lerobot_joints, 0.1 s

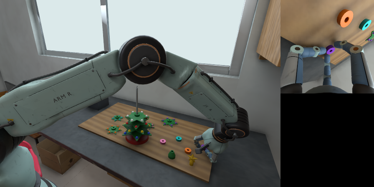R joints 41 54 70 46 53 -108, 553 -335 20, 40 32 -86, 67 53 51, 30, tips 0 -12 132, 25 14 147, -25 14 147. Torso joints 278. Base. Camera -35 -435 482, 73 58 -36, 62 -78 0
{"j1.pos": 41.0, "j2.pos": 53.9, "j3.pos": 70.2, "j4.pos": 45.9, "j5.pos": 53.5, "j6.pos": -108.1, "grip.pos": 21, "thumb_x.pos": 0.0, "thumb_y.pos": -11.9, "thumb_z.pos": 132.4, "index_x.pos": 24.9, "index_y.pos": 14.3, "index_z.pos": 146.7, "middle_x.pos": -24.5, "middle_y.pos": 14.1, "middle_z.pos": 146.7, "t1.pos": 277.7, "forward.pos": 0.0, "left.pos": 0.0, "turn_left.pos": 0.0}

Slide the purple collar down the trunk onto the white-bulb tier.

{"j1.pos": 41.0, "j2.pos": 53.9, "j3.pos": 70.2, "j4.pos": 45.8, "j5.pos": 53.4, "j6.pos": -108.1, "grip.pos": 18, "thumb_x.pos": 0.0, "thumb_y.pos": -12.0, "thumb_z.pos": 132.4, "index_x.pos": 21.9, "index_y.pos": 12.3, "index_z.pos": 147.7, "middle_x.pos": -21.5, "middle_y.pos": 12.1, "middle_z.pos": 147.7, "t1.pos": 277.7, "forward.pos": -0.2, "left.pos": 0.1, "turn_left.pos": 0.0}
